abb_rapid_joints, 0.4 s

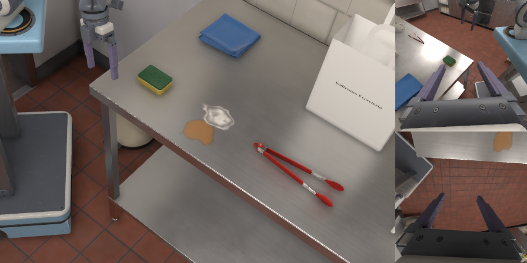R joints 27 3 140 -22 29 129, 524 -358 219, 6 -24 -97, 67 -71 21, 80. L joints 14 21 123 58 77 39, 602 60 304, -7 -87 -48, -100 4 7, 80. Torso joints 841. Camera 554 -1338 1195, 15 61 -78, 99 -13 9
T_ROB_R: MoveAbsJ [26.9,3.2,140.0,-22.0,29.2,129.0], vmax, fine, tool0;
T_ROB_R: g_MoveTo 80.0;
T_ROB_L: MoveAbsJ [14.4,20.6,123.1,58.1,77.2,39.5], vmax, fine, tool0;
T_ROB_L: g_MoveTo 80.0;
Set_torso [841.0];

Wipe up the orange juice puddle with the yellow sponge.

T_ROB_R: MoveAbsJ [10.8,12.2,135.9,-33.1,27.8,126.2], vmax, fine, tool0;
